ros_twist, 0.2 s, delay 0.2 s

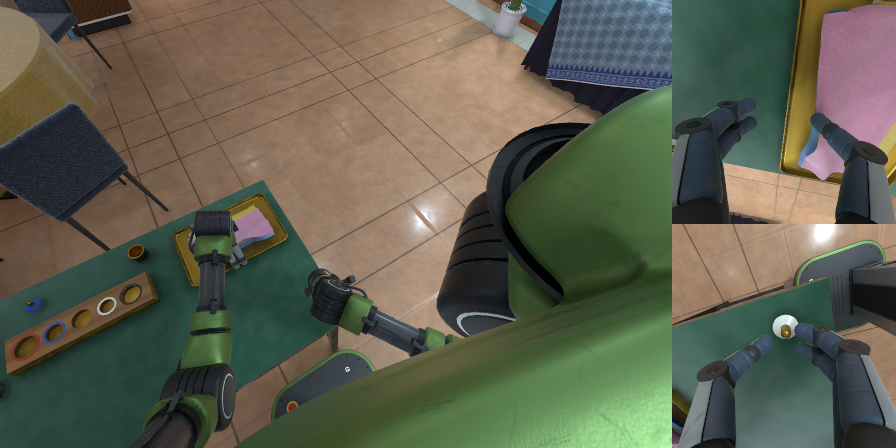R 310 -135 51, 0 0 -100, -98 20 0, 23, tips 0 -21 145, 12 20 147, -12 19 146. L 561 20 74, -14 0 -99, 99 0 -14, 59, tips 0 39 146, 12 -38 146, -12 -38 147. Base. Head -32 60. Camera 89 -36 902, 42 -26 -87, -53 -85 0

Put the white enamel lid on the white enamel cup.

right_twist: {linear: {x: 0.001, y: 0.001, z: -0.023}, angular: {x: 0.00, y: 0.00, z: 0.00}}
right_gripper: {position: 0.023}
right_thumb: {thumb_x: 0.000, thumb_y: 0.000, thumb_z: 0.000}
right_index: {index_x: 0.000, index_y: 0.000, index_z: 0.000}
right_middle: {middle_x: 0.000, middle_y: 0.000, middle_z: 0.000}
left_twist: {linear: {x: 0.000, y: 0.000, z: 0.000}, angular: {x: 0.00, y: 0.00, z: 0.00}}
left_gripper: {position: 0.060}
left_thumb: {thumb_x: 0.000, thumb_y: 0.000, thumb_z: 0.000}
left_index: {index_x: 0.000, index_y: 0.000, index_z: 0.000}
left_middle: {middle_x: 0.000, middle_y: 0.000, middle_z: 0.000}
cmd_vel: {linear: {x: 0.000, y: 0.000}, angular: {z: 0.00}}
head: {pan: 0.00, tilt: 0.00}
